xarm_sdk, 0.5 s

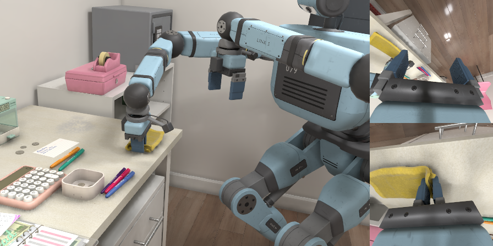R 692 -106 17, -11 -13 -98, 65 74 -17, 10. L 507 58 229, 0 0 -100, 0 100 0, 94. Camera 1115 888 494, -47 -81 -34, -87 48 6
right.set_servo_cartesian([691.8, -106.3, 16.7, -170.0, 0.0, 138.5])
right.set_gripper_position(94)
left.set_servo_cartesian([507.4, 58.2, 228.8, -180.0, 0.0, -180.0])
left.set_gripper_position(850)

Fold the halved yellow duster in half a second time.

right.set_servo_cartesian([691.8, -106.5, 14.5, -170.1, -0.2, 138.5])
right.set_gripper_position(66)
left.set_servo_cartesian([507.8, 58.2, 228.6, -180.0, -0.1, -180.0])
